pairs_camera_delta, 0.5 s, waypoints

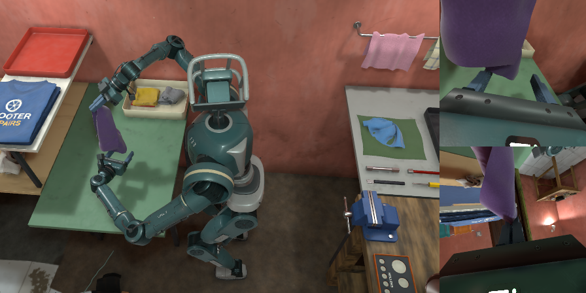R -496 -151 1469, -74 66 13, 52 68 -52, 3. L -438 26 1685, 28 -62 74, 96 21 -18, 80. Base. Camera 2274, -1 -61 -79

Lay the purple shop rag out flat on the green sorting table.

R: position x=+0 y=+0 z=+0 rotation rx=+0.0 ry=+0.0 rz=+0.0 grip=+2 | L: position x=+6 y=-11 z=+13 rotation rx=+0.0 ry=-0.2 rz=+0.1 grip=-5
